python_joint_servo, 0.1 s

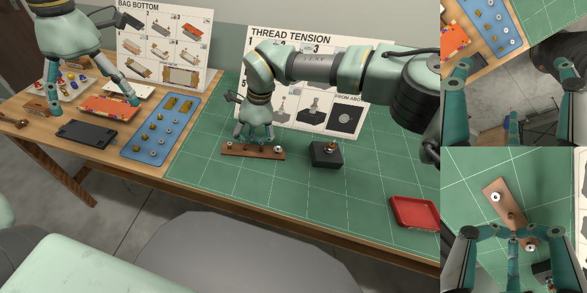R joints 98 -2 -109 72 -102 89 -88, 523 72 864, 0 0 -100, 67 -74 0, 10, tips 0 -13 132, 11 6 133, -12 6 132. L joints 126 71 -97 116 -121 139 -95, 360 379 1070, 0 0 -100, 0 -100 0, 142, tips 0 82 147, 71 -41 147, -71 -41 147. Torso joints 301. Base. Camera 98 28 1331, 60 20 -77, 32 -95 0
right.servo_j([1.719, -0.039, -1.904, 1.250, -1.772, 1.552, -1.533])
right.gripper.move(0.010)
right.move_thumb(0.000, -0.013, 0.132)
right.move_index(0.011, 0.006, 0.133)
right.move_middle(-0.012, 0.006, 0.132)
left.servo_j([2.196, 1.237, -1.692, 2.026, -2.105, 2.433, -1.661])
left.gripper.move(0.142)
left.move_thumb(0.000, 0.082, 0.147)
left.move_index(0.071, -0.041, 0.147)
left.move_middle(-0.071, -0.041, 0.147)
torso.move(0.301)
base.move(0.000, 0.000, 0.000)

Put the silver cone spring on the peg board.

right.servo_j([1.690, -0.077, -1.908, 1.218, -1.783, 1.532, -1.514])
right.gripper.move(0.000)
right.move_thumb(0.000, -0.013, 0.131)
right.move_index(0.008, 0.005, 0.131)
right.move_middle(-0.010, 0.005, 0.131)
left.servo_j([2.195, 1.235, -1.691, 2.026, -2.104, 2.433, -1.659])
